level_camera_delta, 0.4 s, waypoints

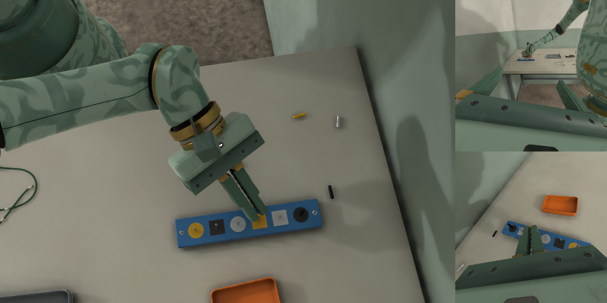R 22 605 124, 51 56 -65, -79 0 -62, 4. L -200 424 829, 20 8 -98, -95 26 -17, 110. Camera 658, -2 95 32, 100 2 0

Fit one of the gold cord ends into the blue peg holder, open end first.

R500504500500500500496 L500500500
